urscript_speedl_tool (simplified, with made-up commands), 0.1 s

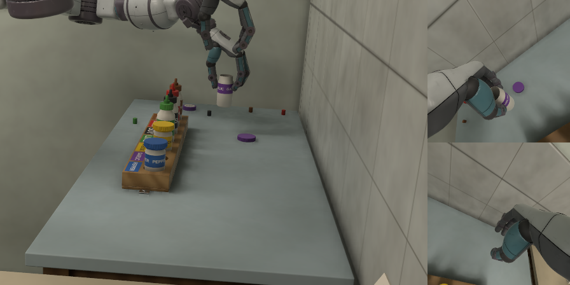R 37 218 1522, 0 100 0, 99 0 -17, 46, tips 21 24 153, 34 91 154, 9 91 154. L 63 399 1937, 1 100 1, -99 0 14, 40, tips 21 -27 153, 34 -87 154, 9 -87 154. Base. Camera 554, 2 29 96, 100 -7 0

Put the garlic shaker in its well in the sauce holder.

right: speedl(in_tool([0.000, 0.000, 0.000, 0.00, 0.00, 0.00]), a=5)
right: rq_move(156)
right: set_thumb([0.000, 0.000, 0.000])
right: set_index([0.000, 0.000, 0.000])
right: set_middle([0.000, 0.000, 0.000])
left: speedl(in_tool([0.214, 0.056, -0.059, 0.01, 0.02, 0.08]), a=5)
left: rq_move(202)
left: set_thumb([0.000, 0.000, 0.000])
left: set_index([0.000, 0.000, 0.000])
left: set_middle([0.000, 0.000, 0.000])
set_base([0.000, 0.000, 0.00])
